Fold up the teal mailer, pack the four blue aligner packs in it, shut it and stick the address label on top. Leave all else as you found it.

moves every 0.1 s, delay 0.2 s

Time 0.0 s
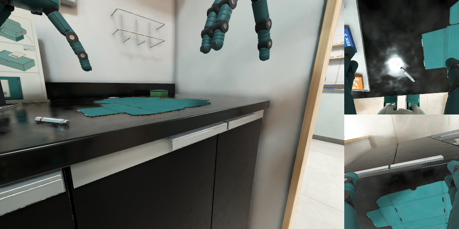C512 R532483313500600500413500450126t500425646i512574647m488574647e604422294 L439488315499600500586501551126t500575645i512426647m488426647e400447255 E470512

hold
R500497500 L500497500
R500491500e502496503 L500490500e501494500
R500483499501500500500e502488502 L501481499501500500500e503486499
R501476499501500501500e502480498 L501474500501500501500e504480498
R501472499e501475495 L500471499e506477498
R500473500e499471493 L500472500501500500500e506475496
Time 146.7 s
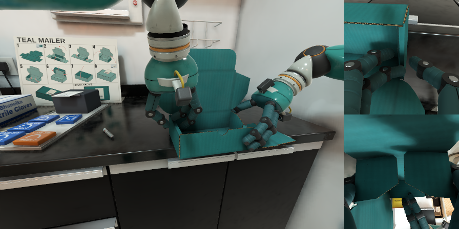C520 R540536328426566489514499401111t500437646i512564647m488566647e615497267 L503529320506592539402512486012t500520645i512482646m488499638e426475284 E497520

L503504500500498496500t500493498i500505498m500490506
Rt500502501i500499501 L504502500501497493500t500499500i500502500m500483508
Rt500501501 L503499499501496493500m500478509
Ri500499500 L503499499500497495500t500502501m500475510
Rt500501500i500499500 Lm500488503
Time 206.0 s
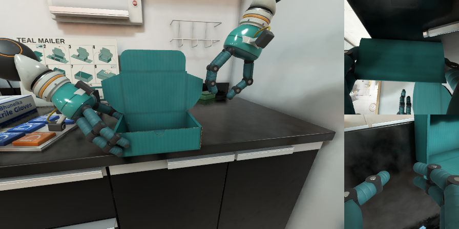C520 R533513340466594499406466495034t500473645i512525646m488525647e602466282 L472536322573567513483500599107t500561646i512437647m488437647e385496255 E497520

R500495523492514503500
R497496518494511502500
R489497511496507501500
R478498505498504500500e481495506
R471499500
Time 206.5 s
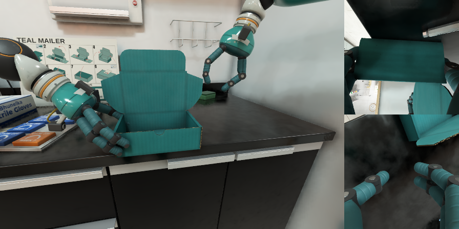C520 R532511352460591493410462523036t500473645i512526647m488526647e589466288 L472536322573567513483500599107t500561646i512437647m488437647e385496255 E497520

R467501497
R466503494
R469504493
R479503492500503501500t500497500i500503500m500503500
R490501490501507501500
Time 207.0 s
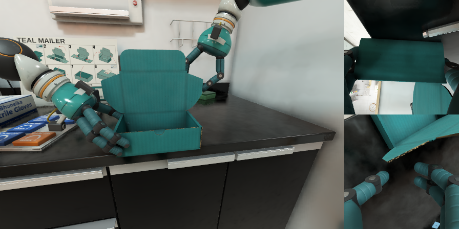C520 R516511350460591493411463525036t500473645i512526647m488526647e580465291 L472536322573567513483500599107t500561646i512437647m488437647e385496255 E497520

R500500489501510501500t500495500i500505500m500505500
R502499488501511501500
R502500487503511502500t500494500i500505500m500505500e527496491
R501502484506512504500t500495500
R499502482506513503500t500495500
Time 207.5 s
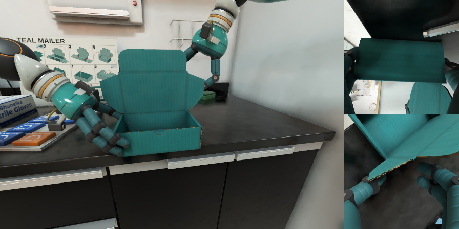C520 R512511346458591500415461536045t500468645i512531647m488531647e586466289 L472536322573567512483500599107t500561646i512437647m488437647e385497255 E497520

R496501484503513501500
R493499489498513499500t500502500i500498500m500497500
R492499495492513497500t500507499i500495499m500494499
R493498500489511497500t500514498i500490499m500490498
R494498502487508498500t500522494i500484496m500484496
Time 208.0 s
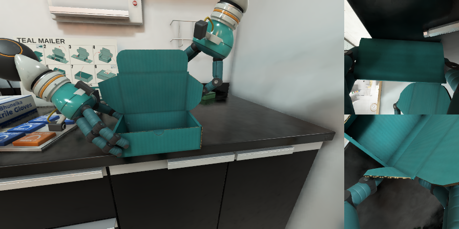C520 R511511338459590515428458555050t500465645i512533647m488532647e596463285 L472536322573567512484500599107t500561646i512437647m488437647e385497255 E497520

R495497503486507498500t500520494i500484496m500484496
R495497505486508499500t500494502i500503501m500504501
R495498506486508500500t500492504i500504502m500506503
R495499506486508500500t500496503i500501502m500503502 L501500500500500500500
R495499506486508502500t500509498i500493499m500494499
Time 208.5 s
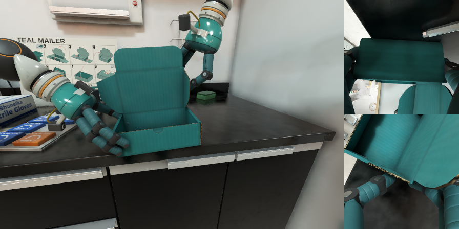C520 R508510339464593498437477574024t500479643i512522645m488520645e586462289 L472536322573567513483500599107t500561646i512437647m488437647e385497255 E497520

R496499506486509504500t500516495i500488497m500488497
R497501506487510507500t500515495i500489497m500489497
R498502506489510510500t500509497i500494498m500493498
R499502505490510511500i500493499m500495500 L501501499
R498502505491510511500t500502501i500497500m500499501
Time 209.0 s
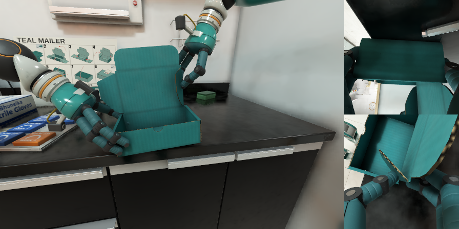C520 R506510342455587481451494587009t500488642i512515644m488512643e575465292 L472536323574566513482500598107t500561646i512437647m488437647e385497255 E497520

R498502505492511511500t500500501m500502501e510510498
R498502504494512512500t500500501i500499500m500502501e517511496
R499503503497514511500t500504499i500498500m500499500
R498502502499515510500t500506499i500497500m500497500
R498503502501515509500i500497499
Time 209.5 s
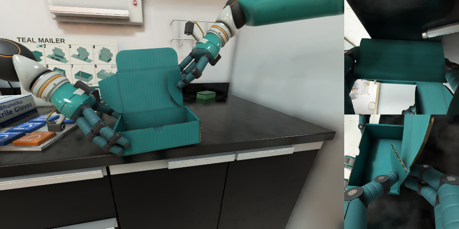C520 R505510344434572481471499596007t500488643i512513644m488511644e579471291 L472536323574566513482501598107t500561646i512437647m488438647e385497254 E497520

R498502502503516509500t500504498
R499501502502512507500t500506498i500495499m500496499
R499500501501506503500
R499500501t500507498i500493498m500495499
Rt500508497i500492497m500495498
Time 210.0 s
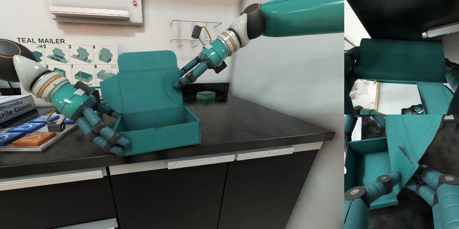C520 R504511346422562500496496600001t500491642i512511645m488508644e594478286 L472536323574566514481501598107t500562646i512438647m488438647e385497254 E497520

Rt500512494i500489495m500492496
Rt500514492i500487494m500490495
Rt500516491i500485493m500489495
Rt500517491i500484493m500488495
Rt500517491i500483492m500487494
Rt500518491
Rt500509496i500492497m500493497
Rt500500499i500500501m500500499
Rt500498500i500501500m500502500
Rt500498500i500503500m500503500
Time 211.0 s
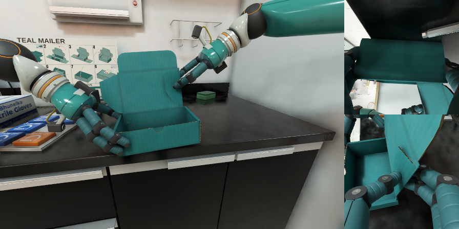C520 R504511346422562501497495600000t500492642i512510645m488507644e595478285 L472536323574566514481501598107t500562646i512438647m488438647e385497254 E497520

Rt500497500i500504499m500504500
Rt500494501i500506500m500507501
Rt500491502i500506501m500508502
Rt500490502m500507502
Rt500491502i500503501m500505501
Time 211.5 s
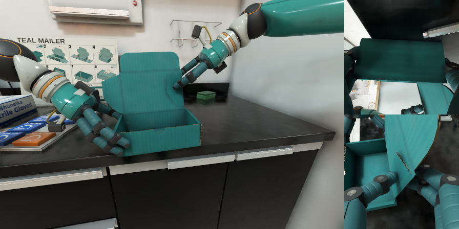C520 R503511346422562501497495600012t500485643i512515645m488513645e595478285 L472537322574566513482501598107t500562646i512438647m488438647e385497254 E497520

Rt500494502m500503501
hold
Ri500501500
R503500499500499499500t500501500i500502500m500502500
R509499497501497497500t500502500
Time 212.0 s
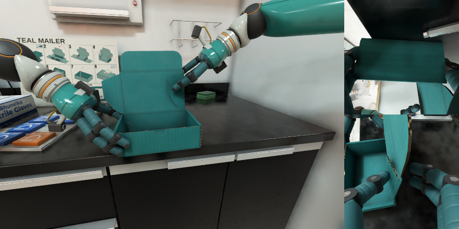C520 R503511346422562501497495600028t500474646i512519646m488519646e595478286 L472537322573567513483500598107t500562646i512438647m488438647e385497255 E497520

R510498497503494494500t500501499i500503500m500503500
R506498498504490491500i500502500m500502500
R502498499504488490500t500499499i500503500m500503500
R500499499504488489500m500502500
R499499498504488488500t500498500i500503500m500503500
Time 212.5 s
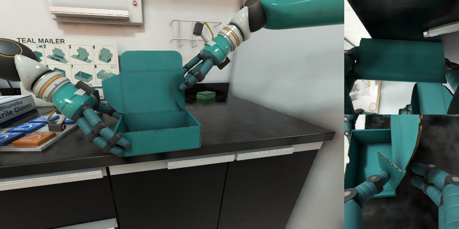C520 R507510344429570495485491598031t500474646i512522646m488522647e593475286 L472536322573567513483500599107t500562646i512438647m488438647e385497255 E497520

R499498498505488488500
R499498499505488489500t500497500i500503500m500503500
R499499499505488489500t500498500
R499499499504489488500t500497500i500503500m500503500
R498499498504489488500t500499500e480484504
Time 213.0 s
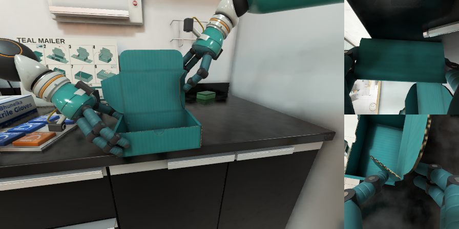C520 R507510344447584488461488591037t500471646i512526646m488526647e583468290 L472536322573567513483500599107t500562646i512438647m488438647e385497255 E497520

R498498498505488489500t500498500i500503500m500503500
R499498498505488489500t500499500
R506499499506490491500t500498500i500503500m500503500
R519499501507493495500
R529498502508495499500t500497500i500503500m500503500
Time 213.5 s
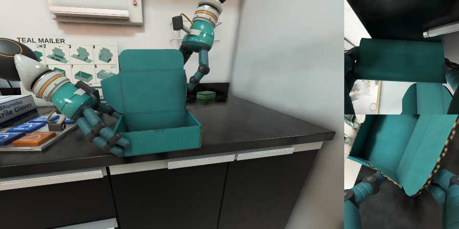C520 R507510343469594487440491579043t500469646i512529647m488530647e573461292 L472536322573567512483500599107t500562646i512438647m488438647e385497255 E497520

R532498502509496501500
R525498501507497501500
R512499500
R502500500
hold
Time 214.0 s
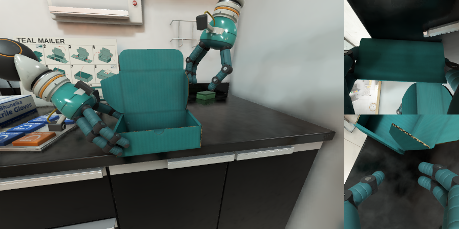C520 R520509344471596498434481572049t500466645i512532646m488532647e586460289 L472536322573567513483500599107t500562646i512438647m488438647e385497255 E497520

hold
R503501500503493501500t500498500i500502500m500502500
R505503499506486502500t500497500i500503500m500503500
R506504499507484503500i500503500m500503500
R506503499507484503500t500497500i500504500m500504500e512502495
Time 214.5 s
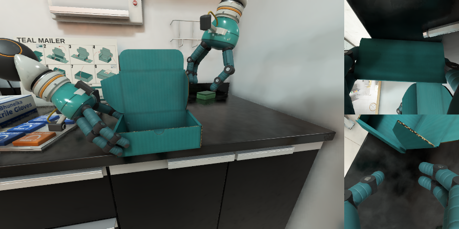C520 R521509344470595499429478567051t500465645i512533646m488533647e588460288 L472536322573567513483500599107t500562646i512438647m488438647e385497255 E497520

R507502499507483503500
R506503499507483503500t500497500i500503500m500503500
R506504499507483503500
R506503499507483503500t500497500i500503500m500503500
R507503500507484503500
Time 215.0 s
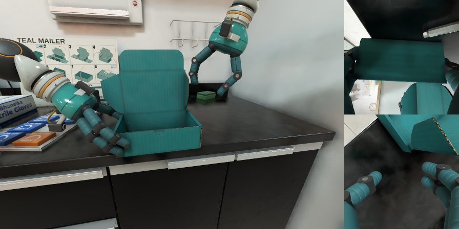C520 R524511343465594501415468542058t500462645i512537646m488537647e594463286 L472537322573567513483500599107t500562646i512438647m488438647e385497255 E497520

R507503499507484503500t500497500i500503500m500503500
R506503499507483503500
R506503499507483503500t500497500i500503500m500503500
R506504499507484504500i500503500
R506504499507484504500t500496500i500504500m500504500
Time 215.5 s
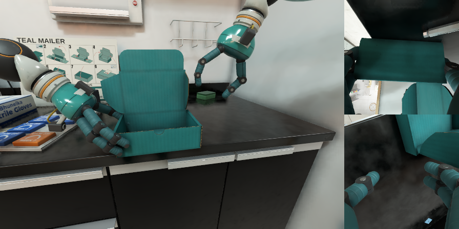C520 R528512343459591502409459505066t500458645i512541646m488541647e599466284 L472536322573567513483500599107t500562646i512438647m488438647e385497255 E497520

R506504498507484503500t500497500e508504496
R505504498508484503500t500496500i500504500m500504500e508503496
R505505497508484504500
R505504497508484504500t500496500i500504500m500504500
R505505497507484504500 L500500500
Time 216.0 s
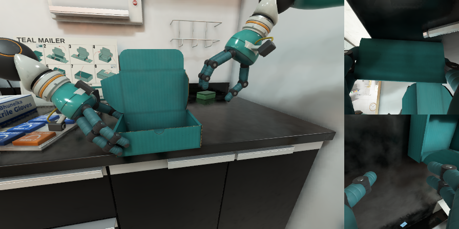C520 R531514342452588501416454472075t500453645i512546646m488546647e603469282 L472536322573567513483500599107t500562646i512438647m488438647e385497255 E497520

R504505497507484505500t500497500i500503500m500504500
R503506496508484505500t500498500i500503500
R503506495509485505500t500497500i500503500m500503500
R503507494508485506500t500497500i500503500m500503500
R502508494508485506500t500497500i500503500m500503500
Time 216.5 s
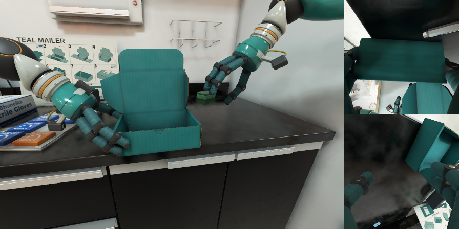C520 R533516340445584498431454445083t500449645i512550647m488550647e607474279 L472536322573567513483500599107t500562646i512438647m488438647e385496255 E497520

R501508493508485506500t500496500i500504500m500504500
R501508493508485507500
R500508493508485507500t500495500i500505500m500504500
R500509493509485506500t500497500i500503500e503509495
R500509493509486506500t500495500i500505500m500505500e502508496
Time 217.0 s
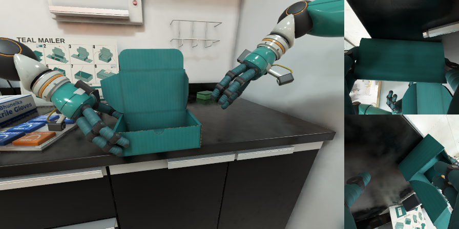C520 R534521336436577494458458419093t500444646i512555647m488555647e610481276 L472536322573567513483500599107t500562646i512438647m488438647e385496255 E497520

R499508494509486506500t500498500i500503500m500503500e501510497
R498509495508487505500t500495500i500505500m500505500e499511498
R498508496508488505500t500497500i500503500m500503500e499510499
R498507496509489504500t500494500i500505500m500506500
R497508497508489504500t500497500i500503500m500503500
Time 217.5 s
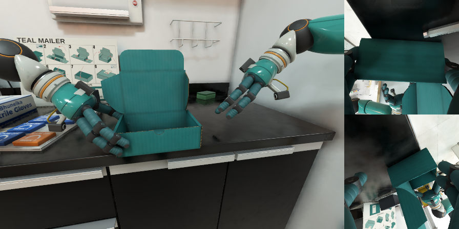C520 R533525333430571489485470406106t500438646i512561647m488561647e611487274 L472536322573567512483500599107t500562646i512438647m488438647e385497255 E497520

R496506498508490503500t500495500i500506500m500506500
R496507499508491503500t500497500i500503500m500503500
R495506499509492502500t500495500i500505500m500505500
R493506499509492502500t500497500
R490507498508492503500t500495500i500505500m500505500
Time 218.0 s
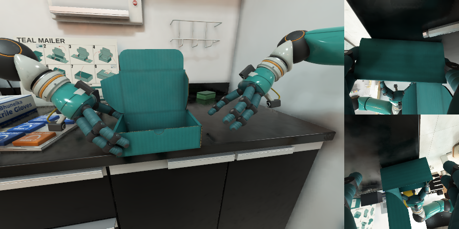C520 R531529332428568487504485401119t500431646i512568647m488568647e610491274 L472536322573567513483500599107t500562646i512438647m488438647e385497255 E497520

R487508497507492502500t500497500i500503500m500503500
R481508497506494501500t500497500i500503500m500503500
R475507496504497501500m500501500
R474507495
R474506495e490502505
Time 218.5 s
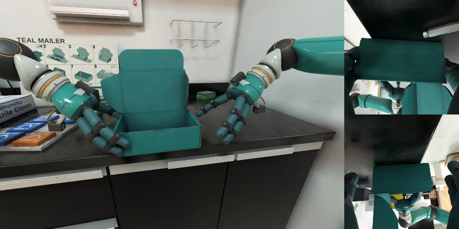C520 R523533331427567486518499402126t500425645i512574647m488574647e607495275 L472536322573567513483500599107t500562646i512438647m488438647e385497255 E497520

R475505496
R476504496
R486504497
R495501499
hold
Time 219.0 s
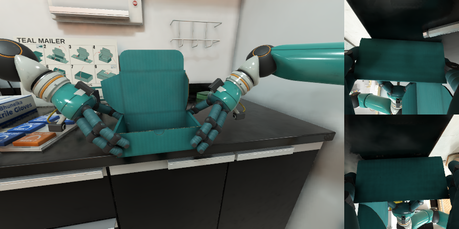C520 R511536328427567487518500402126t500425645i512574647m488574647e601498277 L472537322573567513483500599107t500562646i512438647m488438647e385497255 E497520

Ri500495500
Ri500488500
Ri500489500
Ri500490499
Rt500511504i500498502m500491503
Rt500523506i500491503m500482505
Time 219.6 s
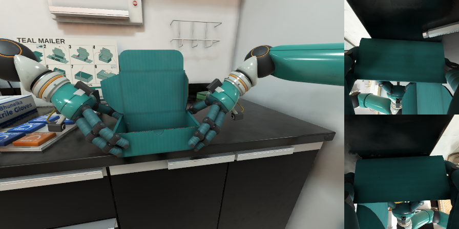C520 R510536328427567487518500402126t500424645i512563647m488575647e600498277 L472537322573567513483500599107t500562646i512438647m488438647e385497255 E497520

Rt500531506i500483504m500476505
Ri500480503m500479505
Rt500524503i500477502m500479504
Ri500476502
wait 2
Rt500523504m500484504
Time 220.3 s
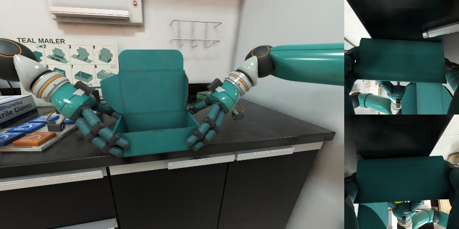C520 R510536328427567487518500402111t500435647i512561648m488565648e600498277 L472537322573567512483500599107t500561646i512437647m488438647e385497255 E497520

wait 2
Lt500485502i500512502m500512502
Lt500501500i500500501m500500501
Lt500501500i500499500m500499500
Lt500502500i500498500m500498500
Lt500503500i500497500m500497500
Lt500509500i500492500m500493500
Lt500510500m500491500
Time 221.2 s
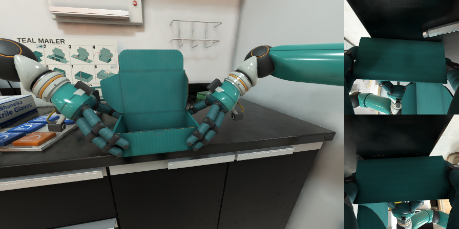C520 R510536328427567487518500402112t500434647i512561648m488566648e600498277 L472536322573567513483500599113t500565645i512435647m488434647e385497255 E497520

Li500495500m500494500
Lm500498500
Lm500501500
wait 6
L492497499
L478491497500500502500
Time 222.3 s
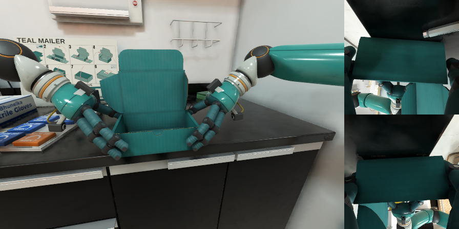C520 R510536328427567487518500402112t500434647i512561648m488566648e600498277 L472537322573567513483500599126t500575645i512426647m488426646e385497255 E497520

L469486494498498503500t500497501i500502500m500502501e483481488
L467483492494494504500t500492503i500505501m500506502
L472483493490490504500t500497501i500501500m500502501
L479485494488488504500t500491503i500506502m500507502
L483487495488487504500t500500498i500501499m500501499
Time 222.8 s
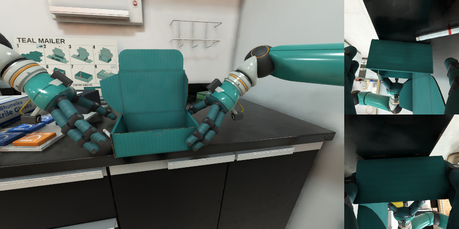C520 R510536328427567487518500402112t500434647i512561648m488566648e600498277 L461531320570570513479503598126t500572646i512429648m488428647e379490250 E497520

L485488494488487503500t500500498i500502499m500502499
R501500503 L486488494488487503500t500501497i500500498m500501498
R502500507 L487488495488487504500t500498499i500502499m500502499
R503500511 L486489495488487504500t500496500i500504500m500504500
R503500512 L484490496488486505500t500496500i500504500m500504500
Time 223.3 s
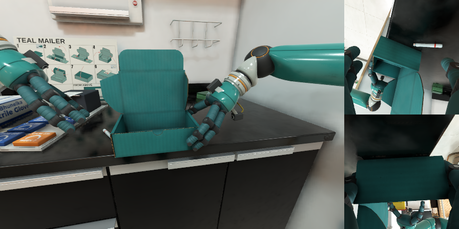C520 R510536328427567487518500402112t500434647i512561648m488566648e600498278 L451525317563576513457520588119t500569646i512432647m488433647e374480246 E497520

R503500509 L483493496490486506500t500496500i500504500m500504500
L481495497491486506500i500504500m500504500
L479498498492486507500t500498500i500504500m500504500
L478500499493486509500t500498500i500504500m500504500
L478502499494486510500t500497500i500504500m500504500e498486497
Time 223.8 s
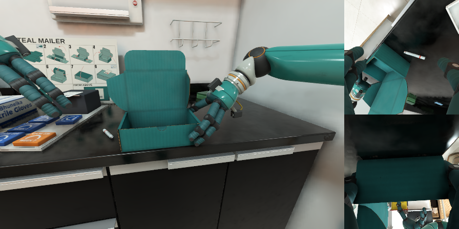C520 R511536333427567486518500402112t500434647i512561648m488566648e597498279 L443520315553584512434531569108t500563645i512438647m488438647e373473244 E497520

L476502500495486511500t500497500i500504500m500504500
L475503500495486511500t500497500i500504500m500504500
L476503500495486510500t500497500i500504500m500504500
L476503500495486510500t500494500i500504500m500505500
L476503500494486511500t500496500i500504500m500505500
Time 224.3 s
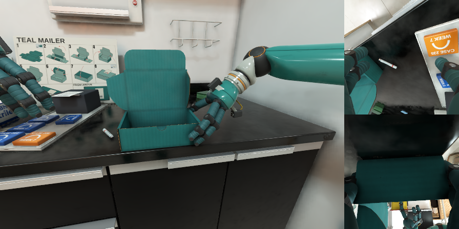C520 R511536333427567487518500402112t500434647i512561648m488566648e598497279 L428520314532594513412524542097t500559646i512444647m488445647e372466242 E497520

L477504500494486511500t500492500i500504500m500505500
L477504500495487510500t500498500i500504500m500504500
L475505500496488509500t500492500i500505500m500505500
L473507499496489508500t500498500i500505500m500505500
L471510498497492506500t500492500i500505500m500505500
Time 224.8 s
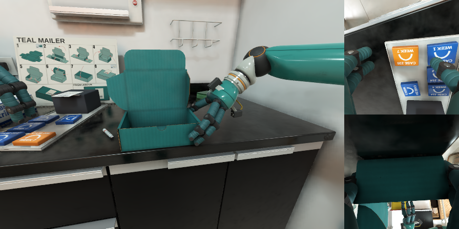C520 R511536333427567487518500402112t500434647i512561648m488566648e598497279 L415522314510599509402509516083t500551646i512450647m488451647e372464244 E497520

L469515496498496503500t500499500i500505500m500504500
L475514496t500498500i500504500
L488507498500500501500t500499500
Lt500497500
L501500500t500497500i500504500m500504500
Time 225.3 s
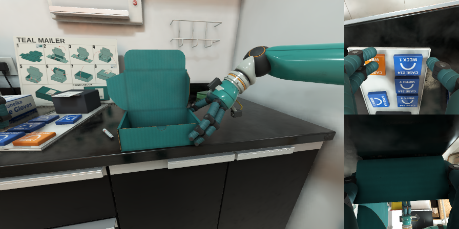C520 R511536333427567487518500402112t500434647i512561648m488566648e598497279 L400528312501600505400501503071t500546646i512457647m488458647e371465241 E497520

Lt500491499i500508499m500508499
R500500499 Lt500499500i500500499m500499500 B501500500
R500500497 Li500497500m500497500 B503500500
R501500494 B506501500
R502501492 B509501500
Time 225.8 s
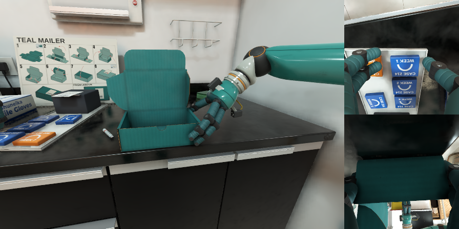C520 R511536333427567487518500402112t500434647i512561648m488566648e598497279 L399528312500600505400500503060t500540645i512462646m488463646e371465241 E497520

R502501490 B512501500
R502500488 B513502500
R503500487 B514502500
R502500486e511497494 B514502500
R502500487 B512502500
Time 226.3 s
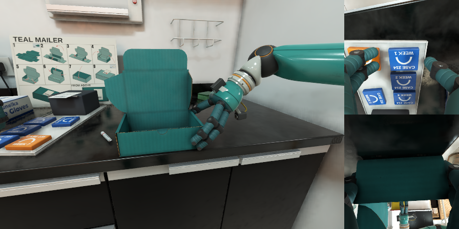C520 R512536328427567487518500402112t500434647i512561648m488566648e602498277 L399528312500600505400500503066t500542646i512459647m488459646e370465241 E497520

R502500489 L500500500 B511501500
R501500491 B509501500
R501500495 B506501500
hold
hold
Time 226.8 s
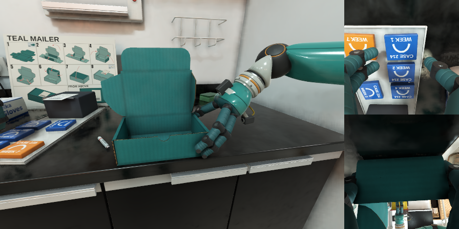C520 R513536321427567487518500402112t500435647i512561648m488566648e607498273 L399529312500600505400500503067t500542646i512458647m488459646e371465240 E497520

Rt500522504i500476502m500482504
R500500499
hold
hold
hold
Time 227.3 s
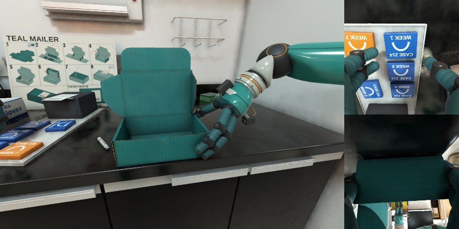C520 R514536321427567487518500402112t500434647i512561648m488565648e607498273 L399529312500600505400500503067t500542646i512458647m488459646e371465241 E497520

R500500500500500500500 L501510497500497500500
L501520495500494500500
L501522495500494500500
L501517497500495500500
L500514498
